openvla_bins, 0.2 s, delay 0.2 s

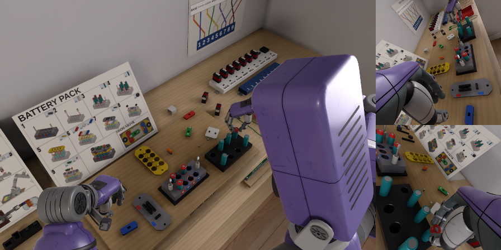R 183 13 1088, -3 68 73, -99 -14 9, 12, tips 15 32 124, 24 60 125, 7 59 125, -10 41 65. L -195 213 757, -3 68 74, -30 69 -65, 19, tips 15 -30 124, 24 -63 125, 6 -64 125, -10 -40 66. Base. Camera 889, 3 -68 -73

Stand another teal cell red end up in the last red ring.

128 126 125 128 128 128 0 128 128 128 128 127 128 128 127 128 128 128 127 128 128 128 128 128 128 51 128 128 128 128 128 128 128 128 128 128 128 128 128 128 128
